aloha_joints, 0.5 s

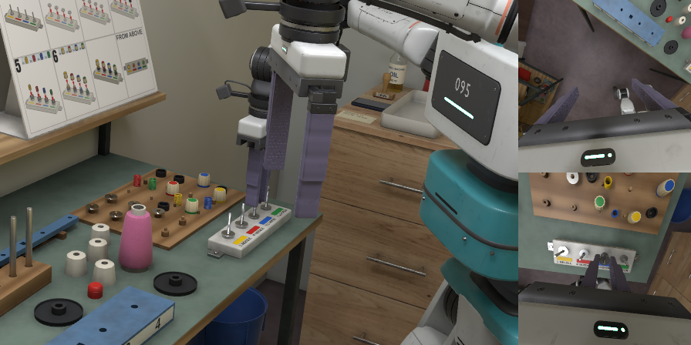R joints 112 69 -124 123 -91 75 -89, 366 -309 64, 0 0 -100, -63 -78 0, 24. L joints 135 39 -120 76 -58 100 -150, 496 290 342, 0 0 -100, 0 -100 0, 128. Torso joints 342. Camera 775 1157 696, -25 -90 -36, -97 23 11
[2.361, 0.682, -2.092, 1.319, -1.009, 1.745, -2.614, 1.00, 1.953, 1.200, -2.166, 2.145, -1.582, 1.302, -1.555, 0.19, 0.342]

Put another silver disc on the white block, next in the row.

[2.362, 0.681, -2.092, 1.316, -1.008, 1.748, -2.615, 1.00, 1.859, 1.192, -2.154, 2.129, -1.649, 1.248, -1.541, 0.30, 0.341]
